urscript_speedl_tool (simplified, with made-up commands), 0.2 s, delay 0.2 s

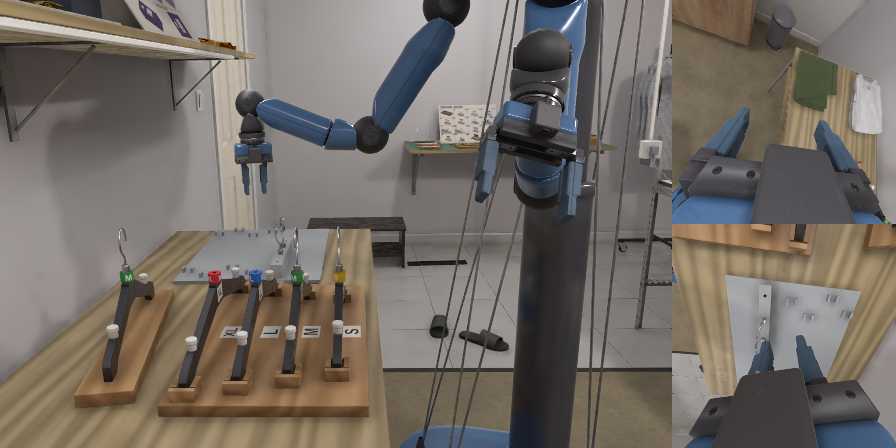R -222 286 1470, 0 100 0, -97 0 -26, 35. L 227 151 667, -25 77 -59, -96 -27 6, 94. Base. Camera 528, -1 25 97, 100 2 0

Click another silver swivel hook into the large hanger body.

right: speedl(in_tool([-0.127, -0.146, 0.091, -0.01, 0.01, -0.09]), a=5)
right: rq_move(161)
left: speedl(in_tool([0.000, 0.000, 0.000, 0.00, 0.00, 0.00]), a=5)
left: rq_move(0)
set_base([0.000, 0.000, 0.00])
